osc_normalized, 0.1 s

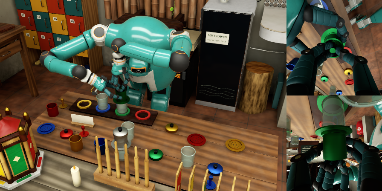R 370 -11 886, -22 82 -54, -97 -26 0, 48, tips 0 -32 145, 12 33 146, -12 32 146. L 366 -5 920, 0 -1 -100, -82 58 -1, 2, tips 0 10 144, 12 -11 146, -12 -7 145. Base. Camera 1580 525 1723, -80 -27 -54, -31 95 -2

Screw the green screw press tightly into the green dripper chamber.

[0.000, 0.000, 0.000, 0.000, 0.000, 0.000, 0.47, 0.000, 0.000, 0.000, 0.000, 0.000, 0.000, 0.000, 0.000, 0.000, 0.003, 0.003, 0.002, 0.005, -0.004, -0.309, 1.00, 0.000, 0.000, 0.000, 0.000, 0.000, 0.000, 0.000, 0.000, 0.000, 0.000, 0.000, 0.000]
